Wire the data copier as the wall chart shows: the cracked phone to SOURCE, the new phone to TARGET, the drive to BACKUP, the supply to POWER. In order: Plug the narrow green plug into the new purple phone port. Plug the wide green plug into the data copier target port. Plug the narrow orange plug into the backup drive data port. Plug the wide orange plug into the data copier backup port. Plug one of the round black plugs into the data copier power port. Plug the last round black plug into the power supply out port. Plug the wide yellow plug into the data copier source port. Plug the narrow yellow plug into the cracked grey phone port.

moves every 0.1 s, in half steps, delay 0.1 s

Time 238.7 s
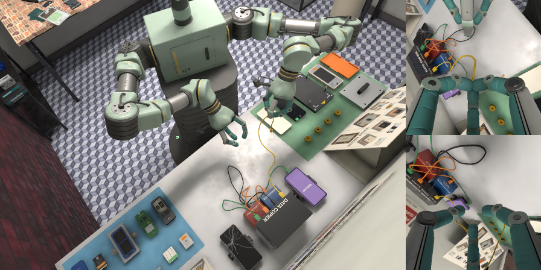C560 R507728371550578463541517590032t500476647i521512647m479512647e426656354 L538712383471586459448522583000t500506633i507495634m493495633e606684450

R495496535532528483500
R497498534532526483500
R500498531531528484500
R501500529531528484500
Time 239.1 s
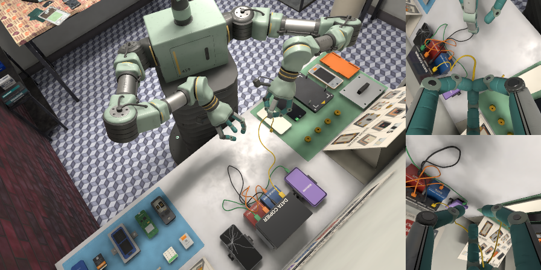C560 R507728377553580470556494582032t500476647i521512647m479512647e425659353 L538712383471586459448522583000t500506633i507495634m493495633e606684450

R503500525533528485500
R504502524533528485500
R506502520533528485500
R508502517532528487500
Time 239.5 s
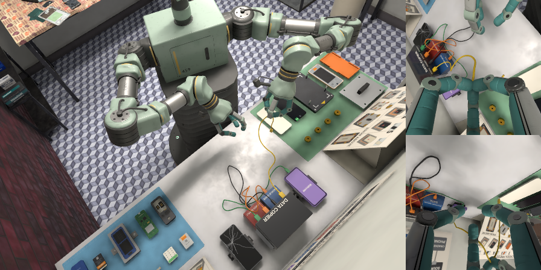C560 R508729382555580477568473568032t500476647i521512647m479512647e425662352 L538712383471586459448522583000t500506633i507495634m493495633e606684450

R509502515532528487500
R510502514532528487500
R509502513532528487500
R508502510532528487500
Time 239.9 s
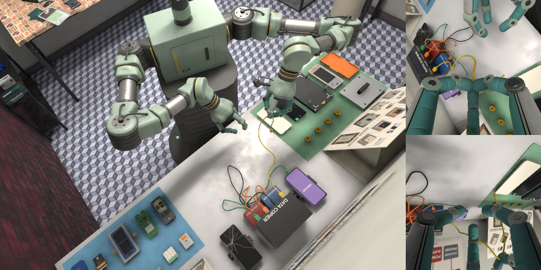C560 R510729385558580483576455548032t500476647i521512647m479512647e424667351 L538712383471586459448522583000t500506633i507495634m493495633e606684450

R508504510534528488500
R506504509534528488500
R505504508534528488500
R504504505532528490500
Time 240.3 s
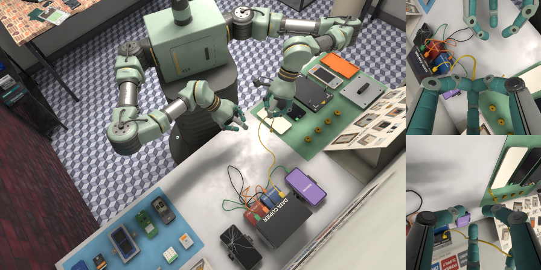C560 R512730386561579489578443523032t500476647i521512647m479512647e422673350 L538712383471586459448522583000t500506633i507495634m493495633e606684450

R502504504534528491500
R501504503531528492500
R498502503522520495500
R498500503
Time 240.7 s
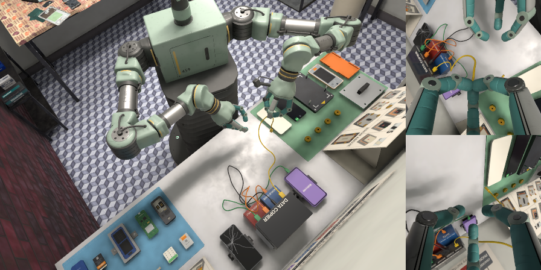C560 R513732387564577494577436497032t500476647i521512647m479512647e420679349 L538712383471586459448522583000t500506633i507495634m493495633e606684450

hold
hold
R510518506500484496500
R524538511502468494500
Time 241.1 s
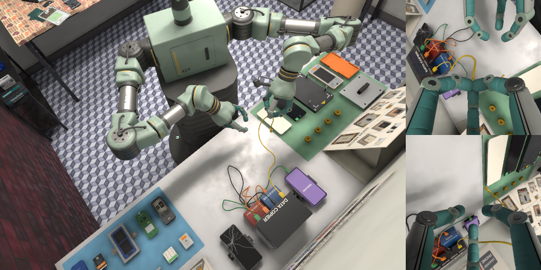C560 R513732387564577495577436494032t500476647i521512647m479512647e419681349 L538712383471586459448522583000t500506633i507495634m493495633e606684450

R533554511502456494500
R536554511502454494500
R536550511502454494500
R535544508502454494500
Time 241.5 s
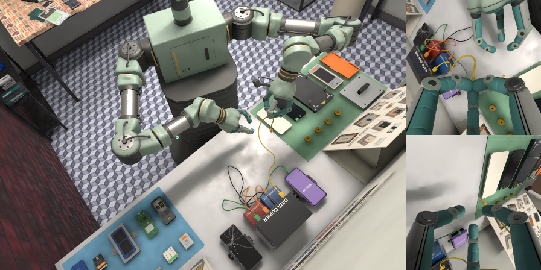C560 R519741389565575512574433512032t500476647i521512647m479512647e419690349 L538712383471587459448522583000t500506633i507495634m493495633e606684450

R534534503502454494500
R534524495502454494500e521524504
R532514490500454493500e529526507
R532508487501454491500
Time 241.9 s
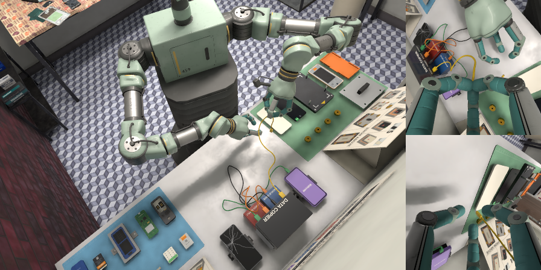C560 R525748390561572532565431531032t500476647i521512647m479512647e422695350 L538712383471586459448522583000t500506633i507495634m493495633e606684450

R533504485501454491500
R533502485502454494500
R536500488502454494500
R540500492502458494500
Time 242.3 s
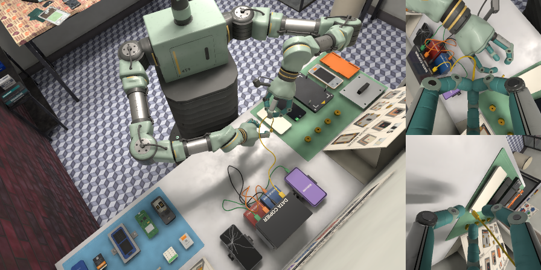C560 R532749387553570549552428547032t500476647i521512647m479512647e429701352 L538712383471587459448522583000t500506633i507495634m493495633e606684450

R544500505502470494500
R543500515
R534500524
R523500524500498500500
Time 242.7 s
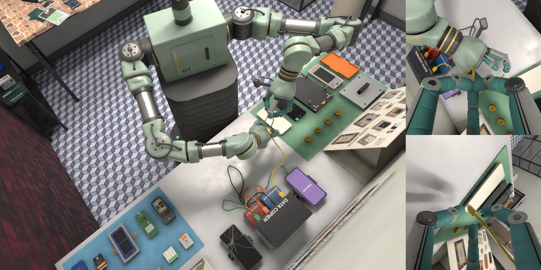C560 R540749388546567558541426554032t500476647i521512647m479512647e441705355 L538712383471587459448522583000t500506633i507495634m493495633e606684450

R513500517
R504498509
hold
hold
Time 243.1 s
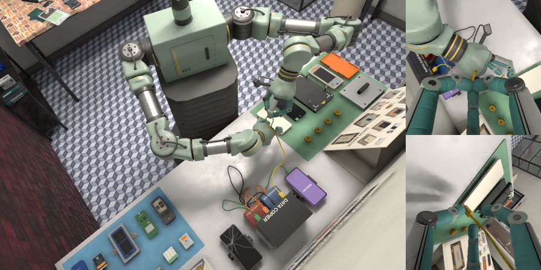C560 R542750391545567558541426554032t500476647i521512647m479512647e445706357 L538712383471587459448522583000t500506633i507495634m493495633e606684450

R499498502
R502498501t500505500i496498500m505497500
R503498502t500506500i495497500
Rm506497500
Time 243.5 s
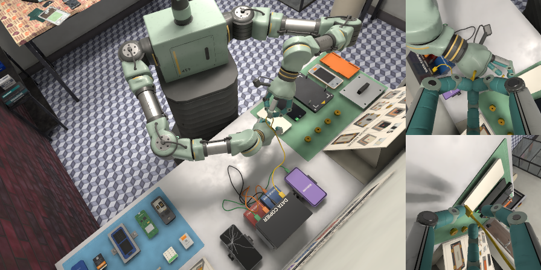C560 R543750391545567558541426554028t500478647i519511647m481511647e445706357 L538712383471587459448522583000t500506633i507495634m493495633e606684450

Rt500506500i495497500m506497500
Rt500506500i495497500m506497500
Rt500506500i495497500m506497500
Rt500506500i495497500m506497499
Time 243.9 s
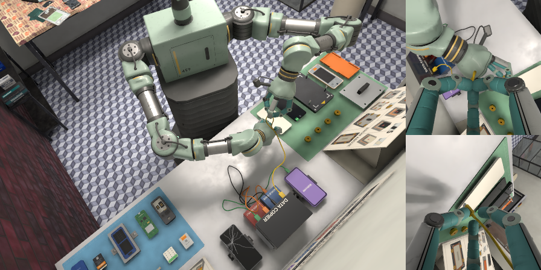C560 R543750391545567558541426554014t500486647i514508647m488507647e446706357 L538712383471587459448522583000t500506633i507495634m493495633e606684450

Rt500506500i495497500m506496499
Rt500506500i495497500m506497500
Rt500506500i495497500m505497500
Rt500501499i494497499m506497499
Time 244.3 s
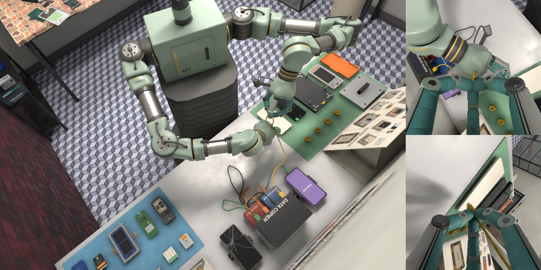C560 R543750391545567558541426554002t500492647i510505648m493504648e446706357 L538712383471587459448522583000t500506633i507495634m493495633e606684450

Ri493496498m507496498
Ri492496498
Ri492496498
Rt500505498i492496496m508496496
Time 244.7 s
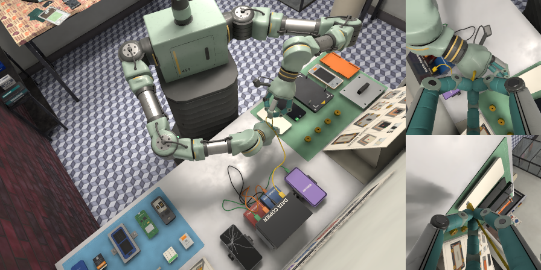C560 R543750391545567558541426554000t500491647i507504649m494503649e446706357 L538712383471587459448522583000t500506633i507495634m493496633e606684450

Rt500512494i484492489m518491489
R497498501497500498500t500519490i477487482m526487481 Lt500488490
R492496497485500493500m524487482 L496496500
R485494493473500487500t500514493i481490487m520489486 L492498497
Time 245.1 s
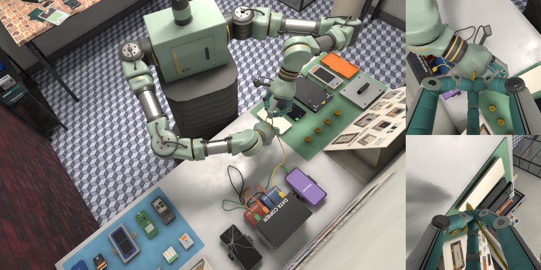C560 R543750391546568558540426554000t500493646i506503648m495502648e445706357 L538712383471586459448522583000t500506633i507495634m493496633e606684450

R475490487461500483500 L488498493
R465488480459498483500e455464478 L483498489t500488491
R454482471457496485500m521489486 L479498484t500495493i491506490m509506490
R445482463457494485500 L478500482t500508498i504498497m496498497
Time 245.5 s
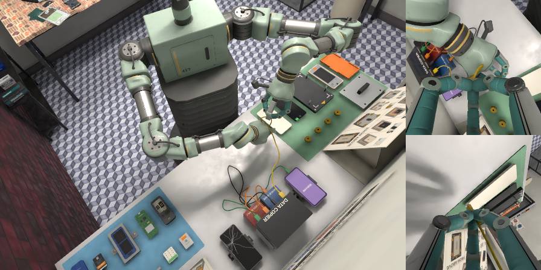C560 R539749387552574542533437570000t500493647i506503648m495502648e439702354 L536713382471587459448522583000t500506633i507495634m493496633e605684448

R436480455457494485500 L476502478t500517501i513493499m487493499
R429480448458494488500 L474502477t500518502i515491501m485491501
R422478444457492489500t500515491i479488484m523488483 L470500476t500512501i512493502m488493502
R416478438456492491500t500517490i477487482m525486481 L471500475m495497501
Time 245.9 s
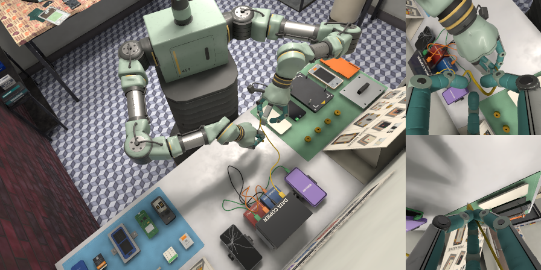C560 R528746378558578524526455586000t500493647i506503648m495502648e427695350 L532713377471587459448522583027t500523634i518490632m482490632e603684442

R412480433456490491500t500513492i481489486m521489485 L471500475t500500499i501499500
R411480427458490492500 L471502475
R412482423458488495500 L473500478
R412486418458488495500 L475500479
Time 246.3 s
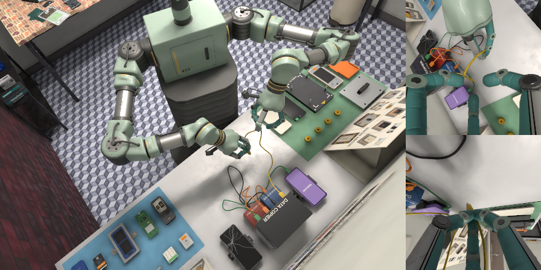C560 R513743365562579506518478596000t500493647i506503648m495502648e410692349 L528714372471587459448522583033t500524632i521488633m479488633e600684435

R415490413457488497500 L477500483
R419494408457486497500i481490487 L481500485
R424500407458486499500 L486498489
R428506405458486499500 L492496495
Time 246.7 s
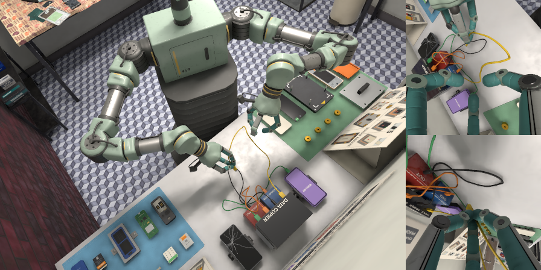C560 R498741348564577491510504599000t500493646i506503648m495502648e392691351 L524714369471587459448522583032t500524632i521488633m479488633e598684429

R433512408457486501500 L496490502
R439518409457484501500 L498484511
R447524412458484502500 L498478515
R452528415457484504500 L498476515t500495500i496502500m504502500
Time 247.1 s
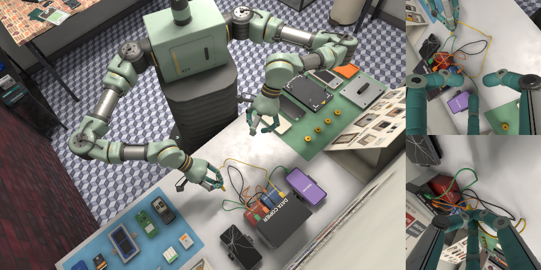C560 R487744331565573477500530595000t500493646i506503648m495502648e380693356 L523713369471587459448522583032t500524632i521488633m479488633e597683428

R460532420459484505500 L498482511i496503500
R468534428458484507500 Lt500495500i496503500m505502500
R479534437460482508500 Lt500497500i496503500m505502500
R488532445460482508500 L501498503t500497500i496502500m504502500
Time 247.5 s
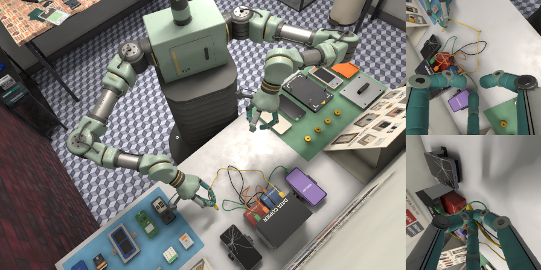C560 R480750316566567466490553584000t500493646i506503648m495502648e375698358 L523710371471587459448522583023t500519632i517490633m483490633e597681429

R500530455460482508500 Lt500500499i498501499m502501499
R510530466459482509500 Lt500496498i493504496m506504496
R516524475460482510500 Lt500500499i498501499m502502499
R517520480460482510500 Lt500496498i494503496m506504496
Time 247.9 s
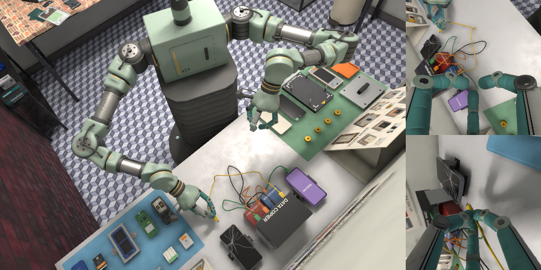C560 R480756307567561458477571567000t500493646i506503648m495502648e377703359 L523710371471587459448522583014t500516631i512493631m488493631e598681429

R516514482463482510500 Lt500500501i502498502m498499502
R515510484469484509500 Lt500500502m497498502
R510504488480490506500
hold
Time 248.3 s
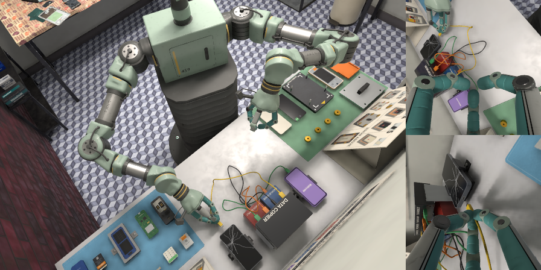C560 R483758303568555452467582547000t500493646i506503648m495502648e380708359 L523710371471587459448522583014t500516632i512492632m487493632e598681429

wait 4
R501496503
L501496503
hold
hold
hold
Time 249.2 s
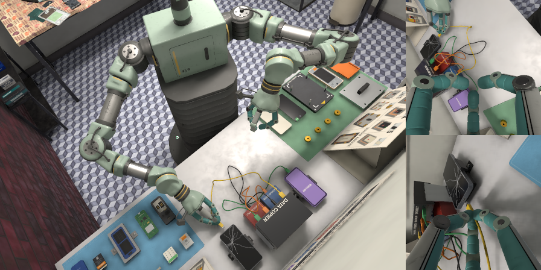C560 R483759303568555452466582545000t500493646i506503648m495502648e380708359 L523710371471587459448522583016t500516633i513492632m486492632e598680429

R501498503503504492500 L499498502
R502498504505510484500
R502502504508514479500
R502500504508516479500
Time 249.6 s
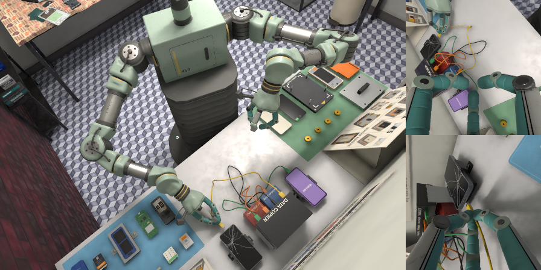C560 R484759303570552451472583548000t500493646i506503648m495502648e380711360 L523710371471587459448522583016t500516633i513492632m486492632e598680429

R502500504505510484500
hold
hold
hold
